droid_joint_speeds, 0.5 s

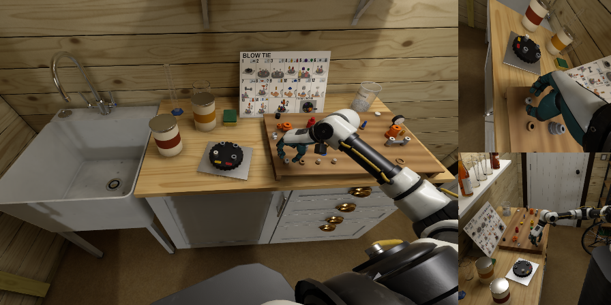R joints 0 60 107 74 -64 -23, 432 -405 991, 0 0 -100, 82 57 0, 28, tips 15 25 124, 24 68 125, 6 69 125, -10 41 66, -21 39 59. Torso joints 447. Base. Head -21 48. Camera 64 -34 1548, 62 -24 -75, -36 -93 0

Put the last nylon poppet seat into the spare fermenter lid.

[0.00, -0.08, -0.04, -0.05, -0.01, -0.05, 0.83, 0.000, 0.014, 0.000, 0.000, -0.012, 0.000, 0.000, -0.014, 0.000, 0.000, 0.000, 0.000, 0.000, 0.000, 0.000, 0.000, 0.000, 0.000, 0.000, 0.00, 0.00]
